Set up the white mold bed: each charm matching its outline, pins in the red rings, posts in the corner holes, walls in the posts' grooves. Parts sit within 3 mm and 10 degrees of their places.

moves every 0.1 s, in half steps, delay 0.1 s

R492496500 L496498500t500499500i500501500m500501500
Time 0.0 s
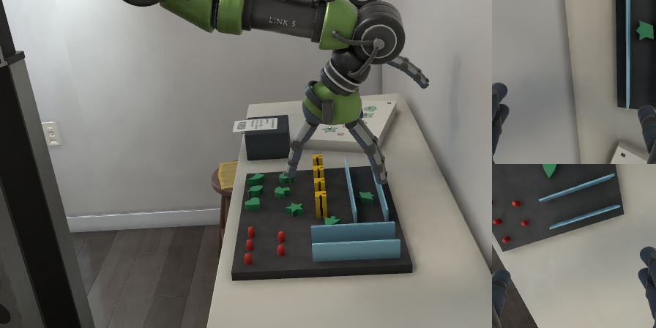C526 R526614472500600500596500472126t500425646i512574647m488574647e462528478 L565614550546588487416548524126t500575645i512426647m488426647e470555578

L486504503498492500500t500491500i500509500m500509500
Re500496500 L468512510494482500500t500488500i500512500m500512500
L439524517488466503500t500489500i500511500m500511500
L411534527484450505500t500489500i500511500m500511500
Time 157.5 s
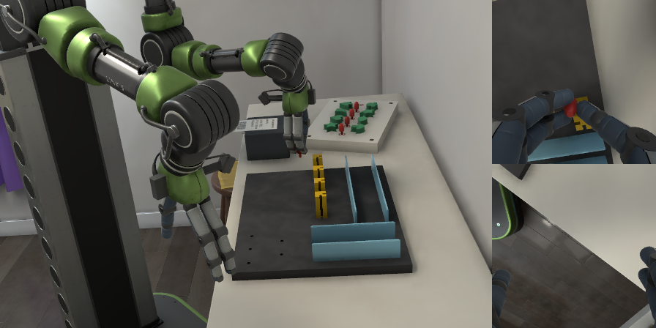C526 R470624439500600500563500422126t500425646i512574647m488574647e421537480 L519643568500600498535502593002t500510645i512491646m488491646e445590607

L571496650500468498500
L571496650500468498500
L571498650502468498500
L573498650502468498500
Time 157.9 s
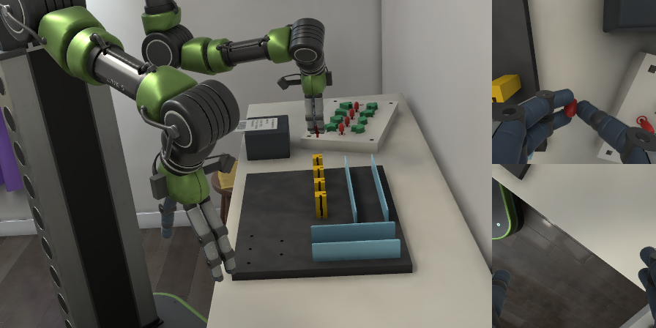C526 R470624439500600500563500422126t500425646i512574647m488574647e421537480 L530642590501600497520503598002t500510645i512491646m488491646e446590606

L573496650502468498500
L573496650502468498500
L573496650502468498500
L573496650502468498500
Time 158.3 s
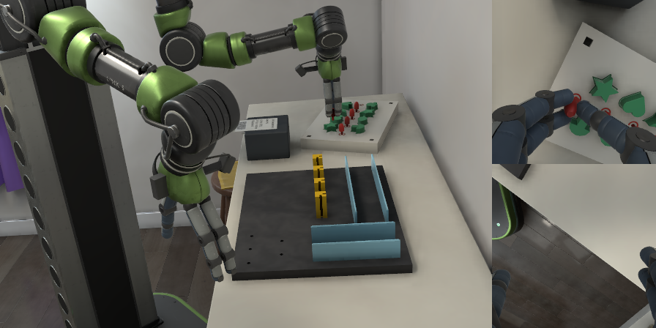C526 R470624439500600500563500422126t500425646i512574647m488574647e421537480 L544642618502600497499503600002t500510645i512491646m488491646e456589606

L575496650502468498500
L573498650502468498500
L572504648502470498500
L566520637502470498500
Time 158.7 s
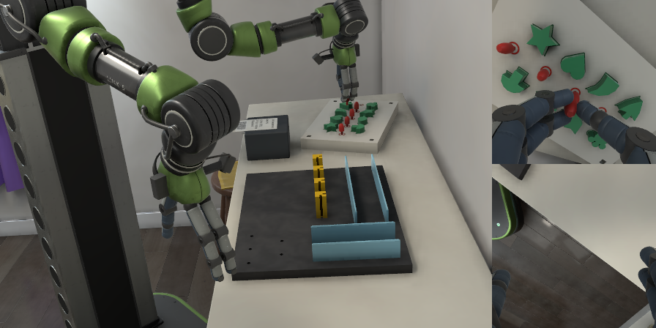C526 R470624439500600500563500422126t500425646i512574647m488574647e421537480 L556642643503600498480503598002t500510645i512491646m488491646e473586612

L557534619502474498500
L539544584500478498500
L521546549500484498500
L507532522
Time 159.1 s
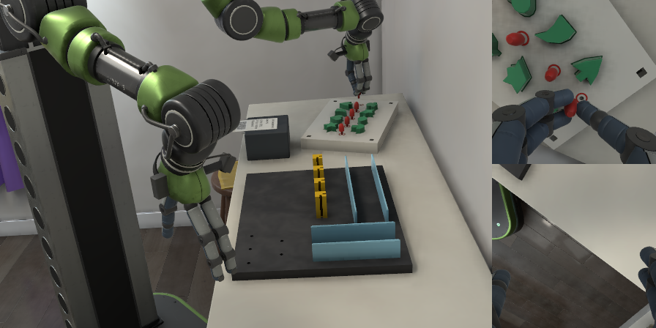C526 R470624439500600500563500422126t500425646i512574647m488574647e421537480 L567648663504600498465503594002t500510645i512491646m488491646e489577622

hold
hold
hold
hold
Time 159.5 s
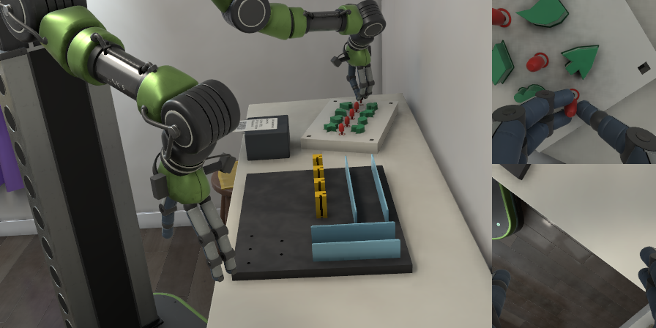C526 R470624439500600500563500422126t500425646i512574647m488574647e421537480 L568652666504600498461503592002t500510645i512491646m488491646e493575624

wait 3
L496498498
Lm500507497
hold
hold
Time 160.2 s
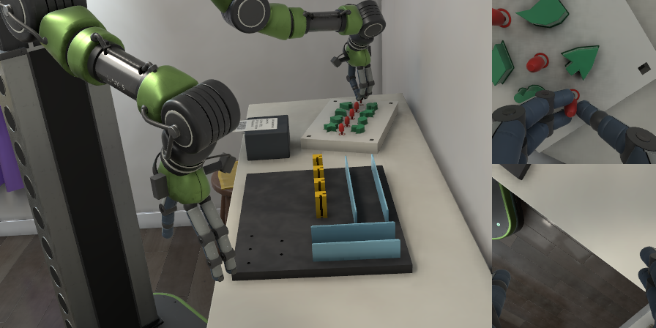C526 R470624439500600500563500422126t500425646i512574647m488574647e421537480 L568652666504600498461503592002t500510645i512491646m488491646e492575624

hold
L498498500502500498500
L496500502
L496502500
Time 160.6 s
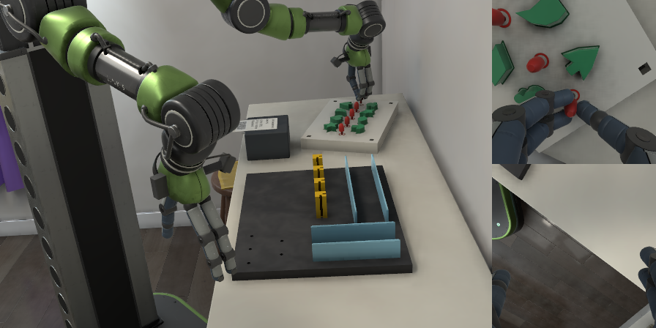C526 R470624439500600500563500422126t500425646i512574647m488574647e421537480 L568652666505600499461503592002t500510645i512491646m488491646e492575623

L496506500
L498508500
L498510500
L498510500
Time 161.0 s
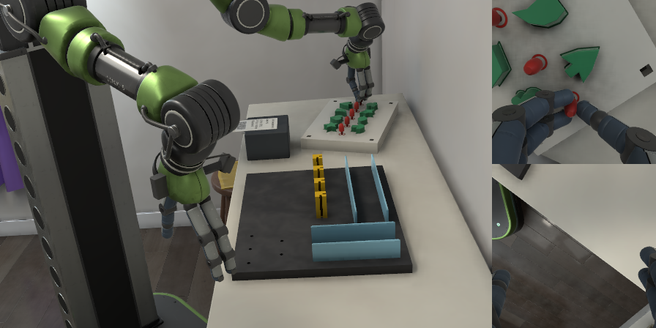C526 R470624439500600500563500422126t500425646i512574647m488574647e421537480 L568653666505600499461503592002t500510645i512491646m488491646e492576623

L496510500
L496508500
hold
hold
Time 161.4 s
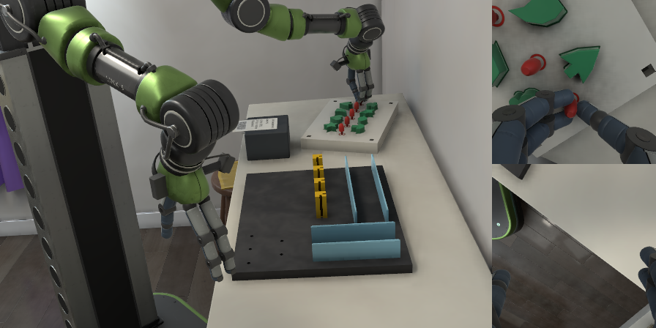C526 R469624439500600500563500422126t500425646i512574647m488574647e421537480 L568654666505600499461503592001t500510645i512491646m488492646e493575624

Lt500496498i500504499m500504498
L496502500t500499500i500501500m500501500
Lt500501500i500499500m500499500
L496500500t500502500i500498500m500498500
Lt500503500i500496500m500496500
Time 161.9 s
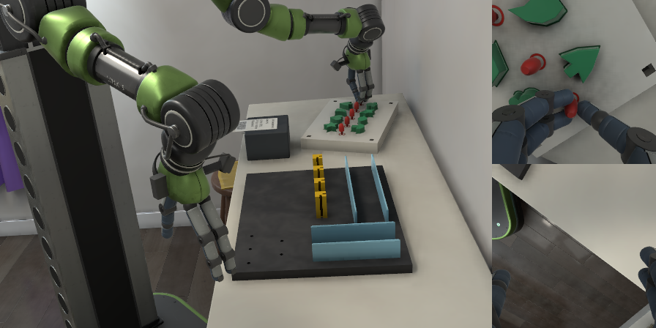C526 R470624439500600500563500422126t500425646i512574647m488574647e421537480 L568654666505600499461503592003t500512645i512491646m488492646e493575624

L496496500
L496486498500494500500i500497500
L496476500500484498500m500498500
L496476500498464498500m500499500
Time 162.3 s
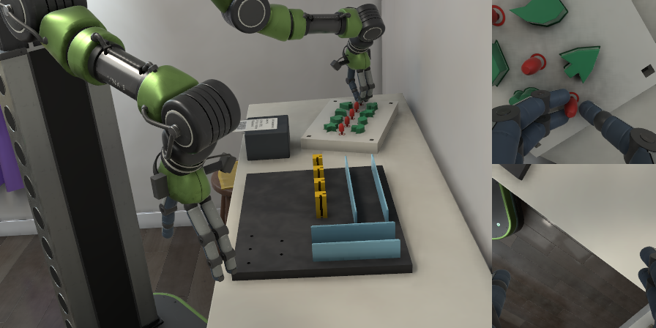C526 R470624439500600500563500422126t500425646i512574647m488574647e421537480 L568654666505600499460503591009t500514645i512487646m488488646e493575624

L496480502498446498500t500501500m500498500
L496486502498432498500i500499500
L494488504498424498500t500502501i500499501m500498501
L492490504498420498500i500499501
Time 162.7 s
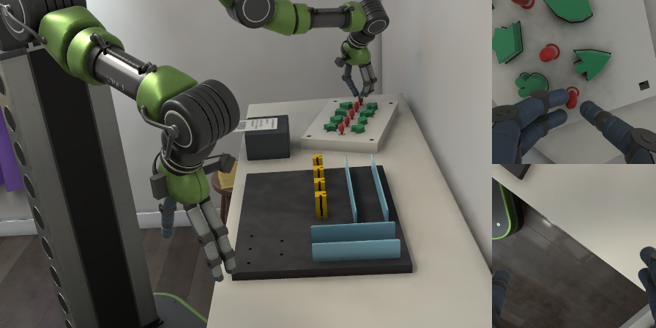C526 R470624439500600500563500422126t500425646i512574647m488574647e421537480 L568651666507600500438504578011t500515645i512486646m488486646e496573625

L492488504498418498500t500506501i500494501m500494501
L492488504498418496500t500513500i500487500m500487500
L490490507498418496500t500521500i500479500m500479500
L490490507498418496500t500521500i500479500m500479500
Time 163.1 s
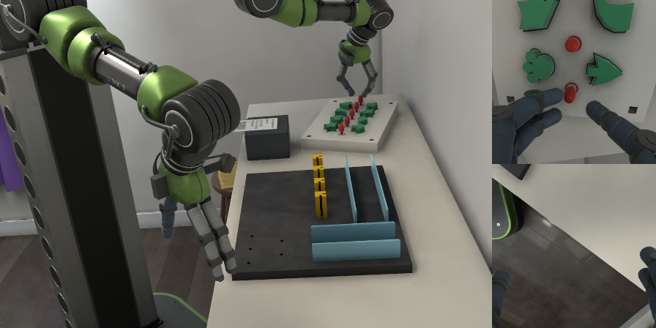C526 R470624439500600500563500422126t500425646i512574647m488574647e421537480 L567649667508600503407507536029t500524646i512478647m488478647e501568629

L490490507498420496500
L492490506498420496500
L490492507496420496500
L492490506496418496500
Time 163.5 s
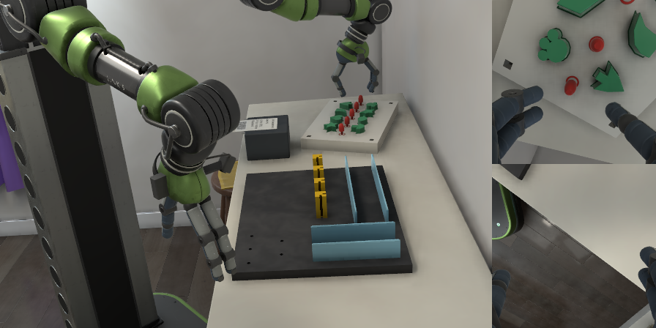C526 R470624439500600500563500422126t500425646i512574647m488574647e421537480 L566648668508599506401509489063t500541646i512461647m488461647e503565633

L490492507496418496500
L490492507496422500500
L490492507494424504500
L492492506494424502500
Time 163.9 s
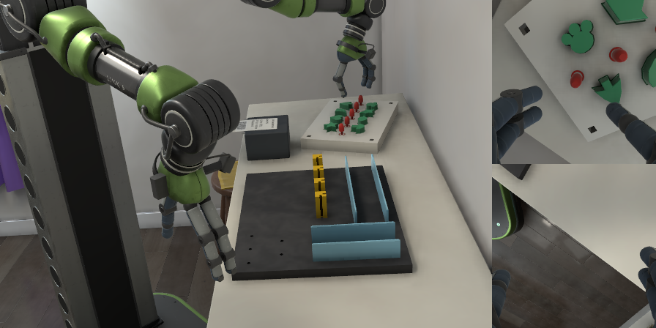C526 R470624439500600500563500422126t500425646i512574647m488574647e421537480 L565647669507600507417509445064t500542646i512460647m488460647e502564637

L492492506496422500500
L492492506500420498500
L490492507500418498500
L490494507500418498500
